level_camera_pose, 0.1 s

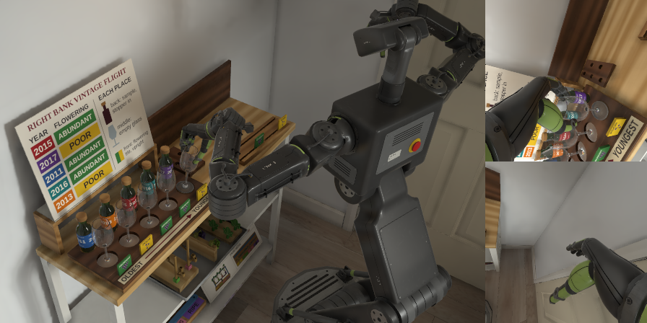R 500 925 1743, 0 100 0, -35 0 94, 96, tips 15 -12 123, 21 106 124, 4 106 125, -13 107 122, -28 104 102. L -118 1088 1314, -40 90 -17, 53 8 -84, 48, tips 15 -14 124, 23 -77 125, 7 -76 126, -10 -43 56, -22 -42 51. Base. Camera 1256, 3 65 76, 100 -4 0
R625731686500600500465500594096t500500500i500500500m500500500r500500500l500500500 L470772578460590483553508416048t500500500i500500500m500500500r500500500l500500500 B500500500

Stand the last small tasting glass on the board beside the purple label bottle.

L471773578460590483553508416033t502488499i499506499m500506499
